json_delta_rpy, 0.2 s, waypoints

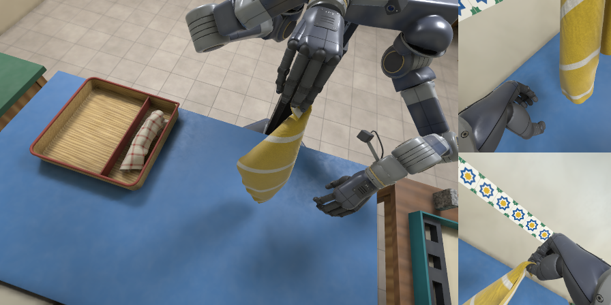R 535 -105 531, 50 1 -87, 87 1 50, 0, tips 17 37 125, 21 51 126, 5 46 125, -13 47 122, -27 49 109. L 536 90 208, -11 -23 -97, -91 42 0, 44, tips 15 -17 124, 21 -76 126, 4 -76 125, -12 -77 122, -27 -79 109. Base. Camera 815 -169 817, -45 -7 -89, -32 94 9

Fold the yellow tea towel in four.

{"right": {"position": {"x": 0.0, "y": -0.2, "z": 0.1}, "rotation": {"roll": -0.2, "pitch": 0.2, "yaw": 0.6}, "thumb": {"thumb_x": 0.2, "thumb_y": 19.2, "thumb_z": -6.8}, "index": {"index_x": -0.9, "index_y": -11.0, "index_z": -3.9}, "middle": {"middle_x": -0.2, "middle_y": -2.5, "middle_z": -1.5}, "ring": {"ring_x": 0.0, "ring_y": 0.5, "ring_z": -0.4}, "little": {"little_x": 0.1, "little_y": 0.4, "little_z": 0.0}}, "left": {"rotation": {"roll": 0.1, "pitch": -0.1, "yaw": -0.1}, "grip": 0.45, "thumb": {"thumb_x": 0.0, "thumb_y": 0.3, "thumb_z": 0.1}, "index": {"index_x": 0.0, "index_y": -0.1, "index_z": 0.0}, "middle": {"middle_x": 0.0, "middle_y": -0.1, "middle_z": 0.0}, "ring": {"ring_x": 0.0, "ring_y": 0.7, "ring_z": 0.2}, "little": {"little_x": -0.4, "little_y": 0.2, "little_z": -0.1}}, "base": {"forward": 0.5, "left": -0.1, "turn_left": 0.0}}
